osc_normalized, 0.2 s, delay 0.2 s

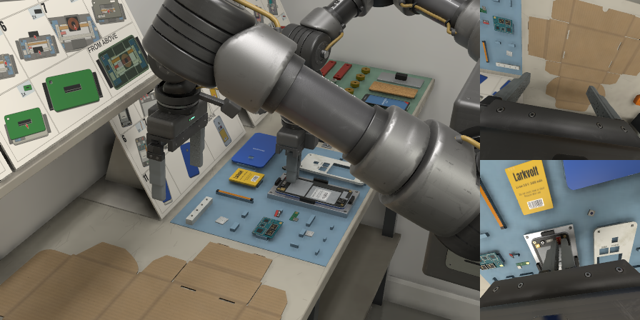R 486 -244 30, 0 0 -100, 4 -100 0, 7. L 538 147 215, 0 0 -100, 0 100 0, 110. Base. Camera 17 1048 823, 36 -79 -49, -90 -43 4

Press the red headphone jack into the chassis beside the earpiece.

[-0.004, 0.002, 0.002, 0.000, 0.000, 0.000, 0.60, 0.000, 0.000, 0.000, 0.000, 0.000, 0.000, -1.00, 0.000, 0.000, 0.000]
